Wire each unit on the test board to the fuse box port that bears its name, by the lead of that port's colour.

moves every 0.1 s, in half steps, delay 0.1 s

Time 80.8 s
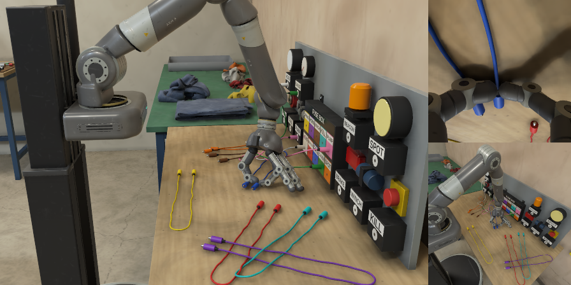C519 R534643566486595471582495443000t500485657i530624658m500509660r470624658e501493560

R501496498i500494505m500494497
R498486499t500504498i500496503r500494504
R497474501i500494505m500493496r500493505
R499468502t500505498i500492506m500492496r500492506
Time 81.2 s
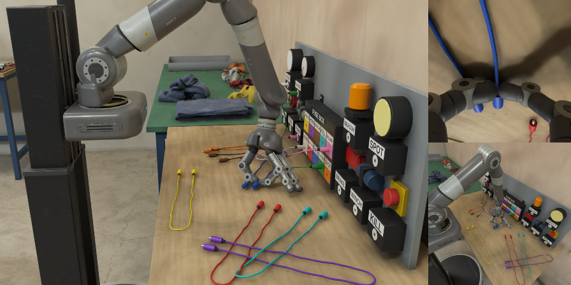C519 R534641565486595471582495443000t500485657i530618662m500508660r470616663e499491560

R500480500i500492506r500492505
Ri500492505r500492505
Ri500492505r500492505
Ri500493504m500492495r500492505
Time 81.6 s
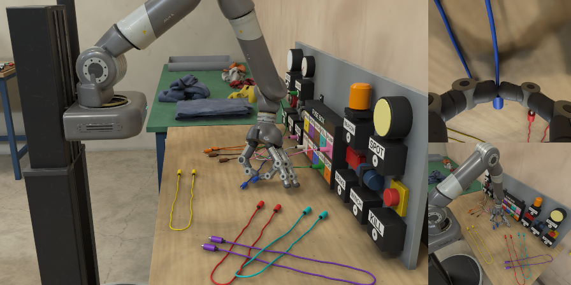C519 R534638566486595471582495443000t500485658i530610668m500508661r470608669e498489559

R498496499i500492504r500492504
R491478501500498500500i500494503r500493503
R484458503500494500500i500494503r500494503
R477446504500480500500i500494503
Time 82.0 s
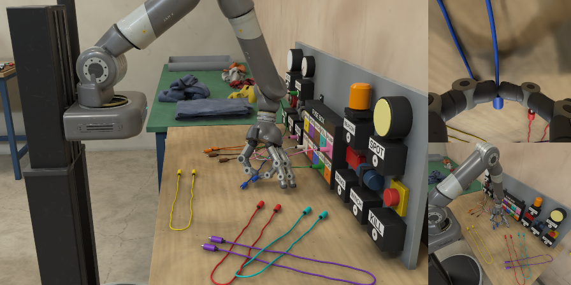C519 R533636566486595471582495443000t500485658i530601673m500508661r470598675e497487559

R471440508500464500500
R470440512500452500500
R469444514501444498500t500506497m500490494
R478452518501440498500t500507496m500489493e439452498
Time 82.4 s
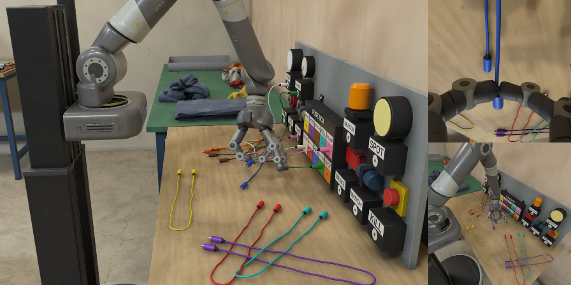C519 R527622568496595468595494471000t500485658i530595676m500508661r470595676e481472561

R487460518500438500500t500508496m500487492
R496474518500434500500t500509495m500486491
R501488520502432501500t500510495m500484490
R506498519502434501500
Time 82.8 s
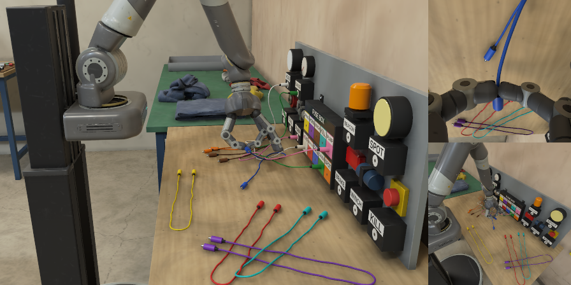C519 R525615571511595470599493513000t500486658i530595676m500508660r470595676e473466561

R512504519501434498500t500509495m500485491
R518512522501434498500t500507496i500502499m500488493r500502499
R524522522503436499500t500504498i500506497m500492496r500506497
R532528518503438499500t500503499i500510495m500494497r500511494
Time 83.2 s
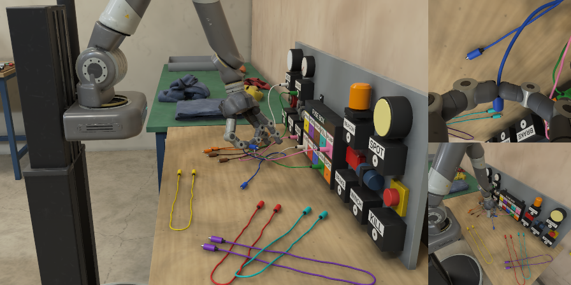C519 R528616577526595482575492565000t500486658i530596676m500508660r470596676e471465560

R538532519503438499500i500512493r500513493e534522485
R544532521501440498500i500510494r500511494e539526481
R548532520501442498500i500508495r500508495e541530483
R551532519503442499500i500506496
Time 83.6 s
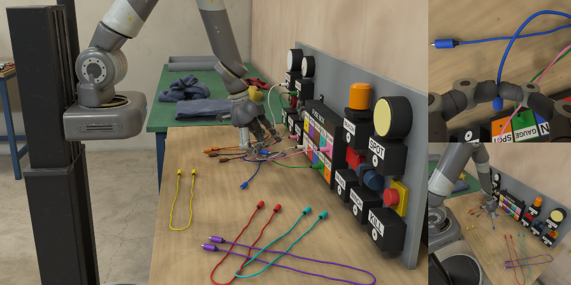C519 R537623582531595496537491592000t500486658i530609669m500508661r470610669e479471557

R553532518503444499500r500503498
R555530514501452498500r500502498
R555526514501458498500e543544454
R555522514503468499500e540550440
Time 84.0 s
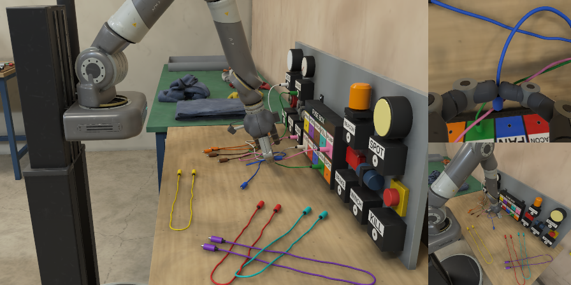C519 R548631586530595509498491600000t500486658i530613666m500508661r470613666e489480550

R557522509503478499500e536550450
R551518506501488498500e531542469
R540514507501494498500e523532483
R525508501i500501500e514518492
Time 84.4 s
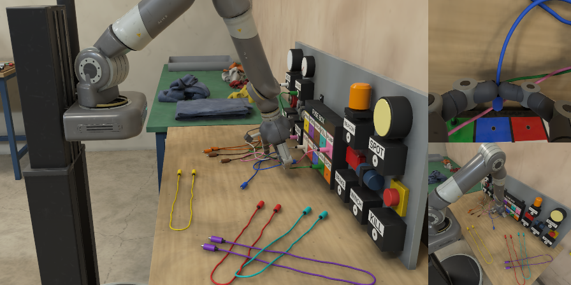C519 R558635588529595514484490598000t500486658i530613666m500508661r470614665e495488542

Ri500499501r500499501e504506500
Ri500496502r500497503
Ri500497502r500496503
Ri500496502r500495503
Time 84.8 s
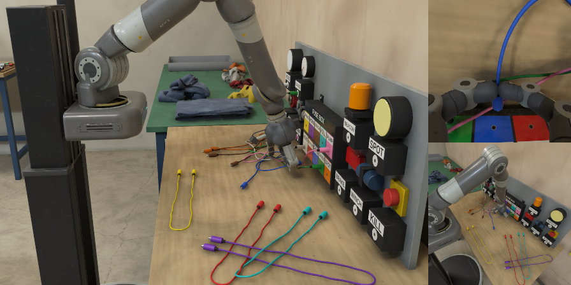C519 R562636588529594515483490598000t500486658i530611667m500508661r470612667e497490541

R500500500i500497502
R506498500
R513496500
R522496500500502500500
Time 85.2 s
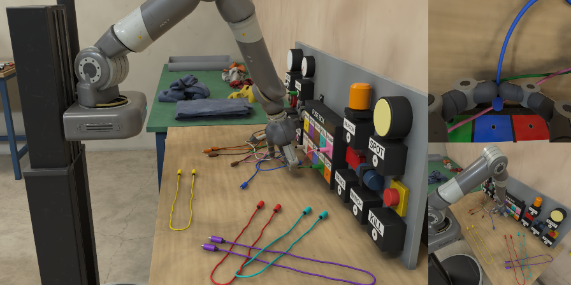C519 R562636588530594515483490598000t500486658i530608669m500508661r470608669e497490541

R530494499
R532496501
R530498501
R526498499
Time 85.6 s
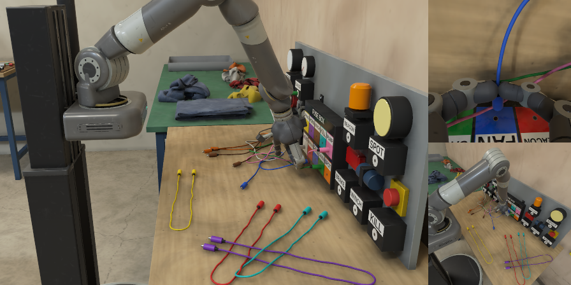C519 R568635588529594515484490598000t500486658i530608669m500508661r470608669e499494538

R521498501500500500500i500501500r500501500
R518496504499500502500i500501500
R517490511500500504500i500499500r500499501
R519486512500500504500i500500499r500499500
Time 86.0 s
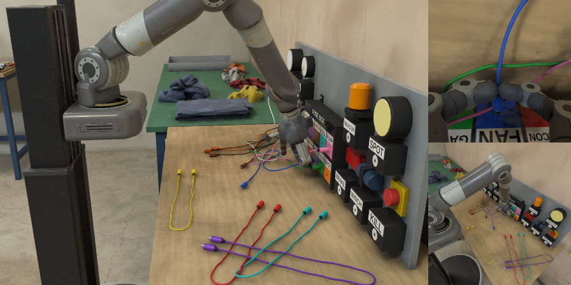C519 R572634589528595514485490598000t500486658i530609669m500508661r470609669e500497536

R522490510i500501499m500493496r500500499
R529490509500498500500t500505497i500501499r500501499
R535492509m500492495r500501500
R538492508i500499501m500491495
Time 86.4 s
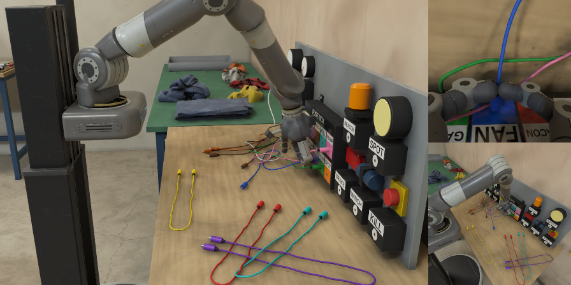C519 R573633590525596514486489598000t500486658i530609669m500508661r470609669e501499535

R532494506t500506497r500499501
R528494506t500507497i500499501m500490495r500498501
R517494506i500498501m500489494r500498501
R509494505t500508496i500497502r500497501
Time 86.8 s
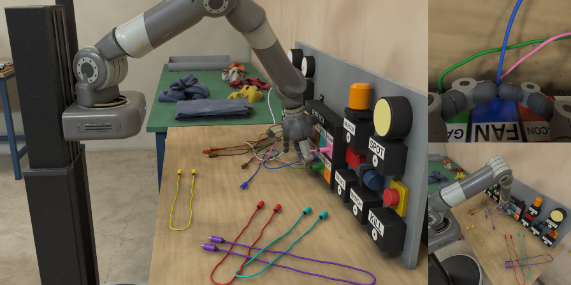C519 R574633590525596514486489598000t500485658i530608669m500508660r470608669e501499535

R500496504i500497502m500488493r500497502
R499496504t500509495i500497502m500487493r500497502
R499496504i500496502m500487492r500497502
Rt500510494i500496502m500486491r500496502
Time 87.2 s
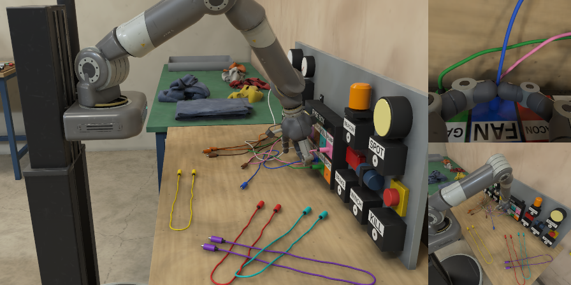C519 R573633590526596514485489598000t500485659i530605672m500507661r470604672e500498536

hold
Rt500511493i500496502m500485490r500496502
Rt500509494i500501500m500488491r500501500
R497498501t500503497i500511493m500498496r500511493
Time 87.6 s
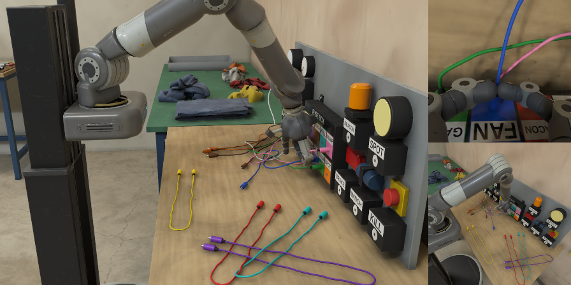C519 R573633590526596514485489598000t500485659i530600674m500507660r470600674e500498536

R495494502t500496499i500519488m500508499r500519488
R495492502t500494500i500518488m500511500r500518487
R494482500t500494499i500514489m500512501r500514489
R490468498t500496500m500506501
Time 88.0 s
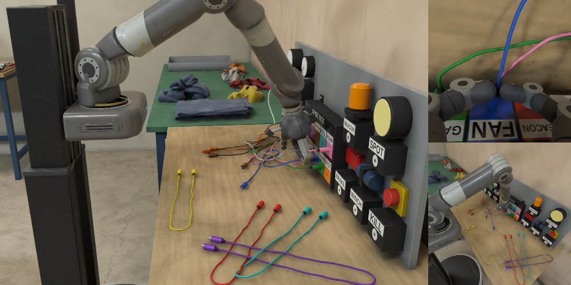C519 R573631591526595515484489598010t500481658i530620661m500515660r470619662e499496536

R480452497
R465438497i500504496
R451428494500508500500t500501500e443438491
R441420493500518500500t500501500
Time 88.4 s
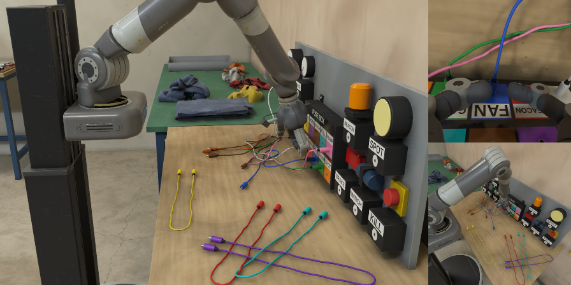C519 R568622590526595514484489598017t500479658i530621660m500519660r470624657e493489534

R433422490499528502500i500503497
R432430487497536501500
R431444485497544501500
R431454485498550499500
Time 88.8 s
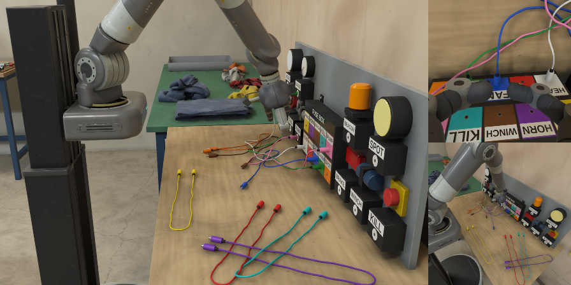C519 R553604587530595507508490599016t500480658i530621660m500519660r470624657e472468541

R434464483498552499500i500503497
R434472483497554501500
R437482480499556502500
R439490479497558501500i500503497
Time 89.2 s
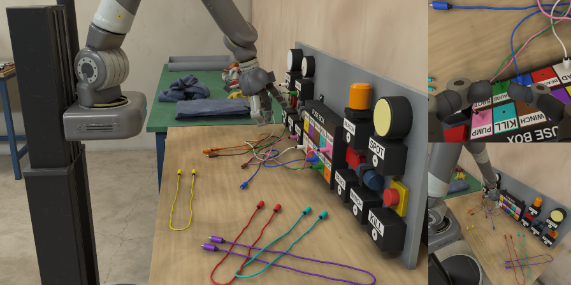C519 R538596583530595494547491588016t500480658i530620661m500519660r470624657e457459553

R448498480497560501500
R460504483497562501500i500503497
R473510481497564503500i500506495e521508506
R484516479497566503500
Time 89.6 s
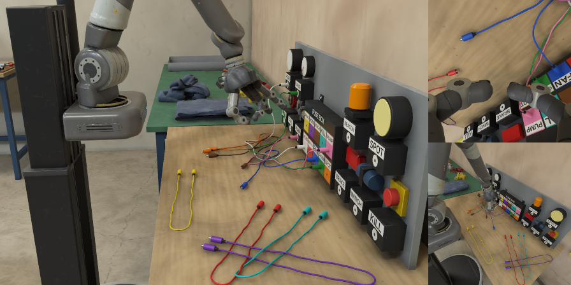C519 R527596578524595480581492558016t500480658i530618663m500519660r470624657e455458557

R491526479497566503500i500505496
R494532483497564501500i500503497
R496540483497562501500
R496546482499562502500
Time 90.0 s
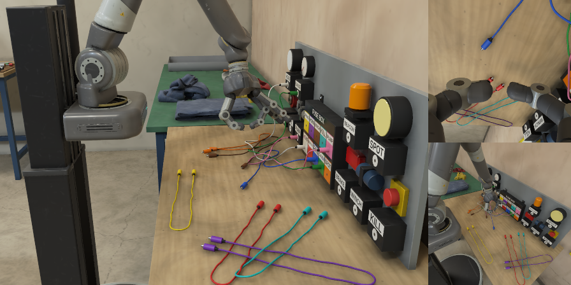C519 R525602574510595469599494511016t500480658i530624658m500519660r470624657e466463558

R498556482499558502500
R499564485499550502500
R500566489499536502500
R503562493500522500500e553540496
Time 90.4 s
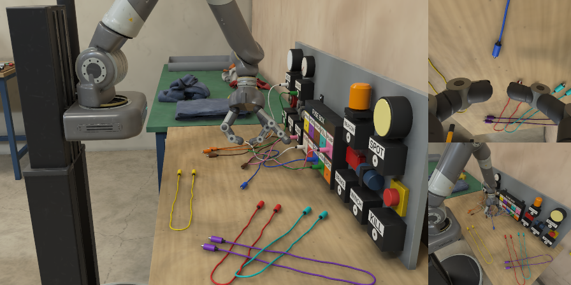C519 R524613571496595468596495473016t500480658i530625657m500519660r470624657e477469558

R504552495500510500500e541534498
R503542499e529526502
R502526501501500498500e516516502
hold
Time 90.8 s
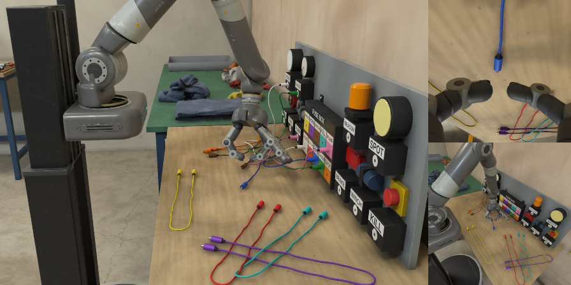C519 R524626570491594468593496463016t500480658i530625657m500519660r470624657e488478558

R500500500
hold
R500500500
R500510496500502500500
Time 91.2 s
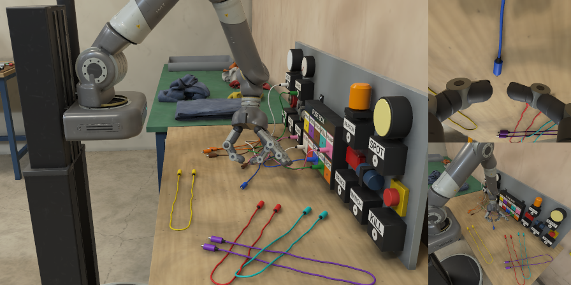C519 R524626570492595468593495463016t500480658i530625657m500519660r470624657e488478558

R499524491498506499500
R501542492498506499500
R500554494500506500500
R500556494
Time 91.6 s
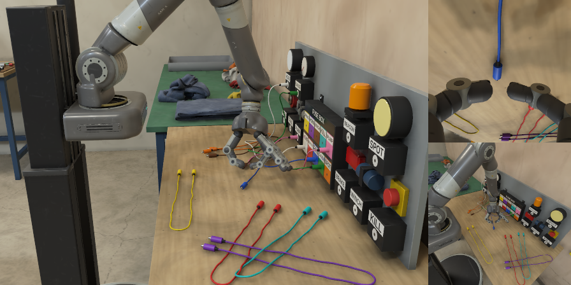C519 R524633568491594468591495460016t500480658i530625657m500519660r470624657e493484559

R499548497
R500536500
R500522500
R500512500
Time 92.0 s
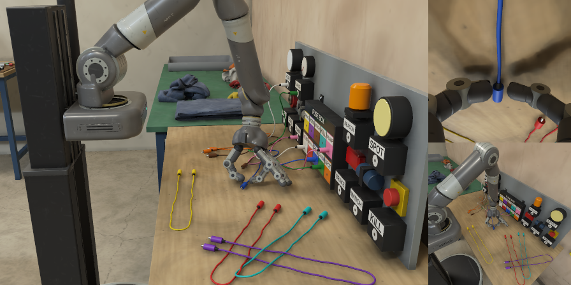C519 R524642568490594468591495458016t500480658i530625657m500519660r470624657e498489560

R500504500
Rt500499501
hold
Rm500499500
Rt500504501m500495500
hold
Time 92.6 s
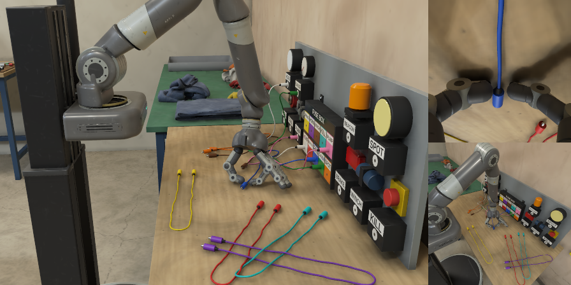C519 R524643568491594468591495459015t500480657i530625657m500518660r470624657e498489561

Rm500495500
Rt500503501m500495500
Rt500503501m500495500
Rt500500499i500499501m500497498r500499501
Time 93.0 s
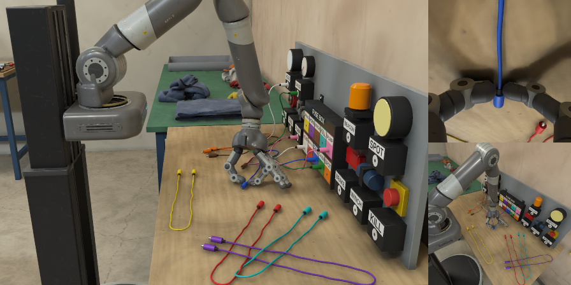C519 R524643568491594468591495459007t500484657i530625657m500513661r470624657e498489561

Rt500503497i500494505m500492494r500494505
Rt500507495i500493506m500487491r500493506
R500492500t500509496i500493506m500486492r500492506
R499474504i500492506r500492506
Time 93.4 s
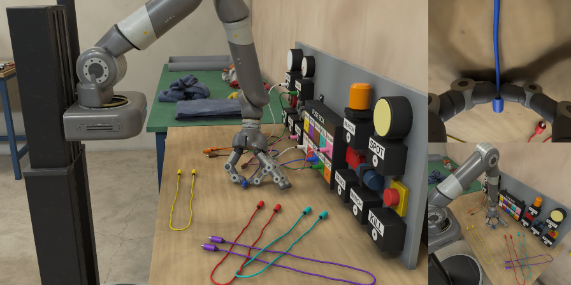C519 R525644568491594468591495459002t500485656i530623658m500509658r470620661e498489561

R497450514500496500500i500492506r500492506e475468493
R496432526500488500500t500505498i500492506m500491496r500492505e462456499
R496422544500476500500t500503499i500492505m500495498r500492505e453450510
R495420558500466500500t500504498i500492505m500493497r500492505e449452517
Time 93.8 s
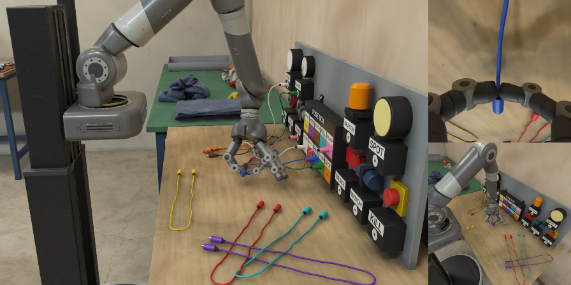C519 R524632572494595468593494465000t500486657i530612667m500509658r470609669e490480561

R495424564498460499500t500506498i500492505m500491496r500492505
R496428567498458499500t500507497i500492505m500489495r500492504
R497432571499458502500t500508496i500492505m500488493r500493504
R498438572499456502500t500509495i500494503m500486492r500494503
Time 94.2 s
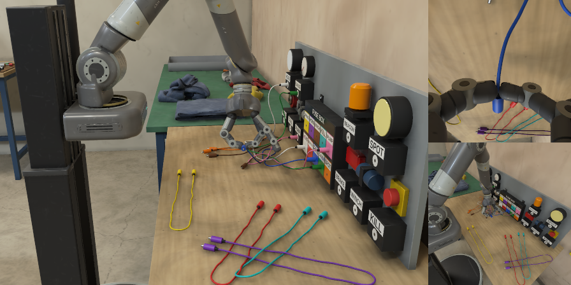C519 R523615586505594467600493495000t500486657i530602673m500509659r470599674e478470566

R498444574500456500500t500510495m500485492
R497450576501454498500
R500460579501452498500i500498501
R503472582502452501500i500497501m500485491
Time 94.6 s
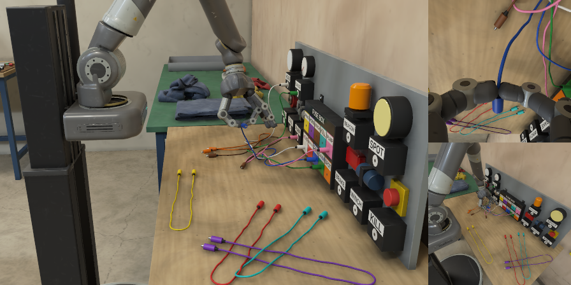C519 R523603603516594471595493530000t500486658i530597675m500509659r470595676e471466570

R507494584502452501500e511508515
R509516583501450498500e529520519
R515532580501450498500e537528527
R517540579503452499500
